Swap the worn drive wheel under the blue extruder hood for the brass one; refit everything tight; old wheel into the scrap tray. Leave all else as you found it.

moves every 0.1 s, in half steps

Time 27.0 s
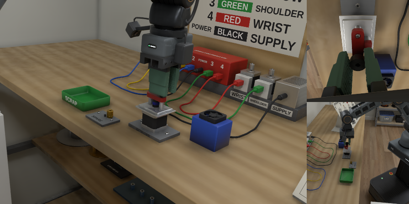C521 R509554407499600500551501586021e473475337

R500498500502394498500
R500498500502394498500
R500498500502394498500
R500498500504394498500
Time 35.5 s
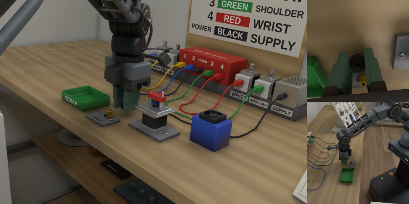C521 R491574429500600500572500430020e468492354

R500510500500504502514
R500502498500500500500
R500500500
hold
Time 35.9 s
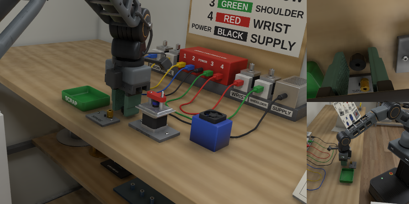C521 R491575429500600500570500429034e468492354

hold
hold
R500490500
R500476498498500502524
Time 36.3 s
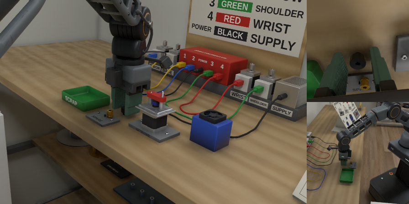C521 R491574429499600500570500429034e468492354

R502454496494500505500
R505436493491500509500
R512424485489500511500
R522420476487498513500
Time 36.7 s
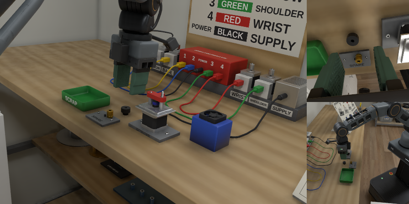C521 R494557425491599492570500429053e470489352

R534430464486498516500
R545446455484500516500
R555472448484500516500
R555498448485500514500
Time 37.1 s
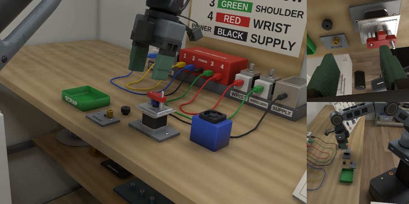C521 R503549416481597482570501429058e475490350

R544524459487500511500
R527540473491500509500
R513540487494500505500
R504534496
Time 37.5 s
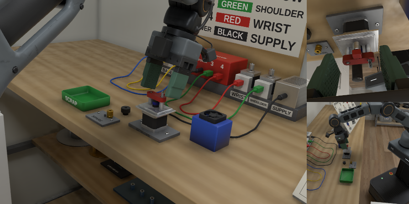C521 R508557411476594476570500429058e480493350

R500524498498500500500
R500514500
hold
R500502500
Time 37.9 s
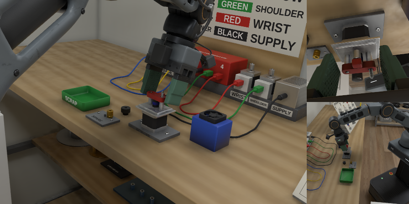C521 R508560411475594476570500429058e481495351

hold
hold
R500498500500500500476
hold
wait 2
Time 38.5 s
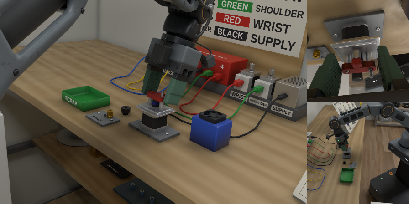C521 R508559411475594476570500429049e481494351

hold
hold
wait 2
R500496500
R500488500
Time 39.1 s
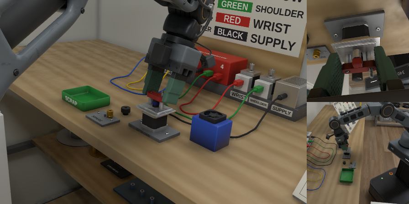C521 R508559411475594476570500429045e481494351

R500476500
R502468498502500500500
R503462494504500498500
R509460487507500493500
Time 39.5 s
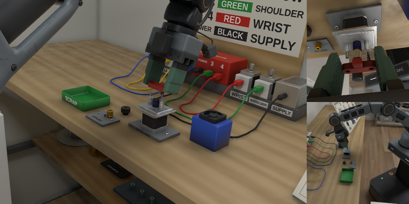C521 R509552410477595478570501429045e480489347

R517466474513500487500
R526478459516500482500
R532496446520500478500
R536516442524500475500
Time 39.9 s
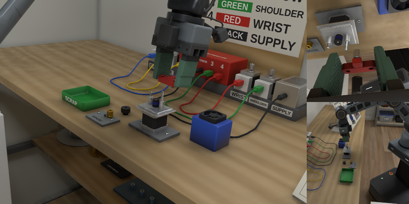C521 R514549402489599489570500429045e477478338

R534532444524500475500
R531544450522500476500
R526556463522500476500
R521564474524500475500
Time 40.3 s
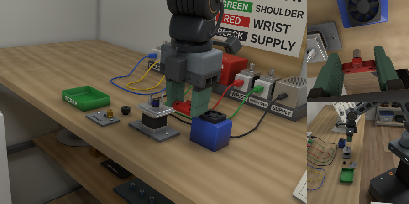C521 R521558391507600507571500429045e474469327

R516568482522500476500
R511564491520500478500
R506552497516500484500
R502538500511500489500
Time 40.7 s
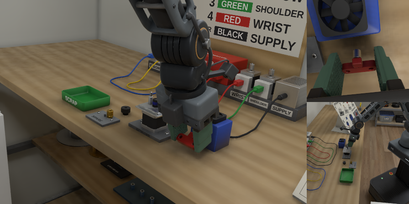C521 R523572389522595522571500430045e474469327

R502522500
R500510500502500498513
R500502500500500500500
hold
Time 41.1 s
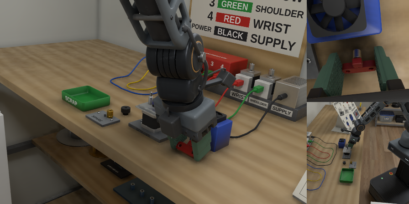C521 R523575389525594524571499430045e475469327

R500500502
hold
hold
hold
hold
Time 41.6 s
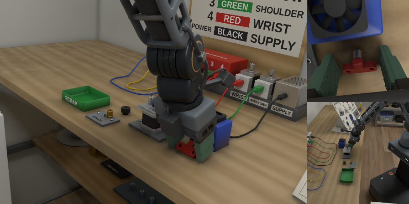C521 R523575389524594523571499430058e475470328

R500490500
R500480500500502502500
R500464500501512506500
R498450500503526510468
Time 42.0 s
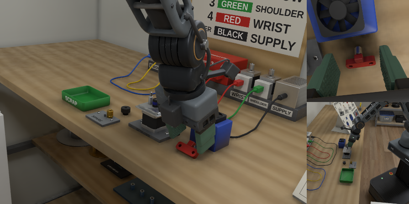C521 R523569389523595522566501425058e474468326

R494442505504540516500
R491440509502552522500
R486442516502560522500
R480446524502562522500
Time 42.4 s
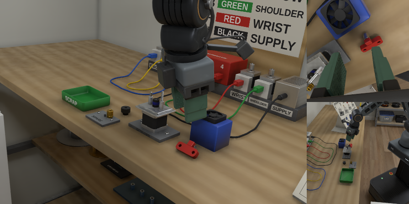C521 R521556391518597516530511405035e470465323

R475456533500562522500
R470466539498562520500
R466478544498562518500
R465488548498564518500
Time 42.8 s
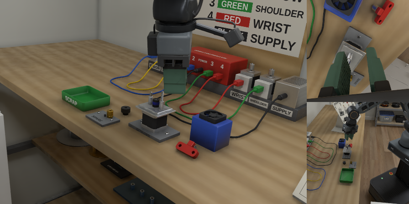C521 R514549400509599509480510403026e470467327

R467504548496564517500
R468518544494562515500
R473532533495558513500
R482542520495550511500
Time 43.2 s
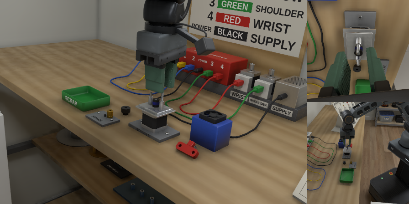C521 R508554409502600502438503421026e471474336

R491542509497534508500
R498534504498518504500
R500524500
R500514500500502500500
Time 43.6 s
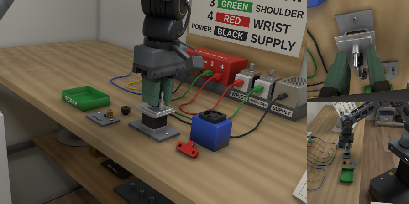C521 R507561410499600500429500430026e473477340

R500506500
hold
hold
R500500500500500500474
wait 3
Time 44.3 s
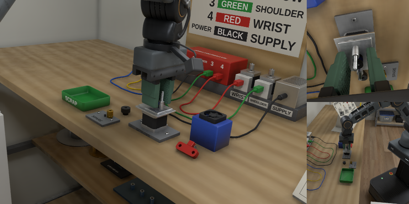C521 R507561410499600500428500430022e473478340

hold
hold
hold
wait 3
R500492500
